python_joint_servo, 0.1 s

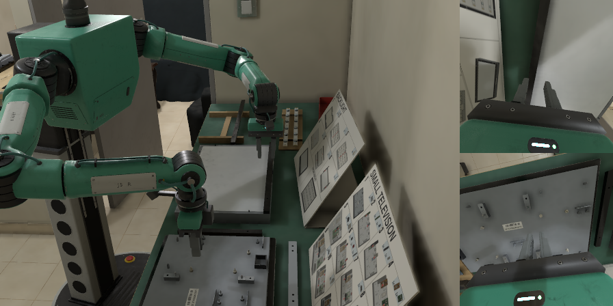R joints 69 61 -77 94 79 -85 18, 594 -413 118, 0 0 -100, -24 97 0, 14. L joints 68 31 -78 93 -109 91 -16, 603 127 96, 0 0 -100, -97 -24 0, 33. Torso joints 724. Base. Camera 1009 -1196 814, -33 83 -46, 94 35 -5
right.servo_j([1.200, 1.071, -1.339, 1.646, 1.385, -1.481, 0.318])
right.gripper.move(0.014)
left.servo_j([1.189, 0.544, -1.368, 1.631, -1.895, 1.588, -0.277])
left.gripper.move(0.033)
torso.move(0.724)
base.move(0.000, 0.000, 0.000)

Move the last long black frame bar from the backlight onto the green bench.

right.servo_j([1.201, 1.072, -1.339, 1.649, 1.385, -1.482, 0.320])
left.servo_j([1.189, 0.467, -1.379, 1.542, -1.916, 1.566, -0.287])
